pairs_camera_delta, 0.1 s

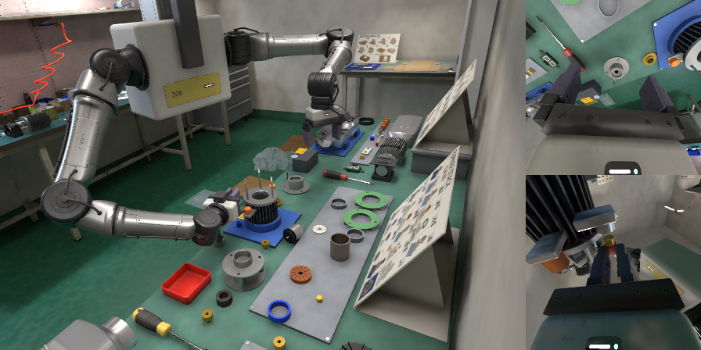R -90 61 1030, 34 -45 83, -94 -8 34, 13. L 194 -121 1101, 8 89 45, -92 24 -30, 94. Base. Camera 637, -8 -89 -45

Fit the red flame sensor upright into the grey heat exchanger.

R: position x=+1 y=+5 z=+3 grip=-13 | L: position x=+0 y=+0 z=+0 | base forward=+0 left=+0 turn_left=+0.0
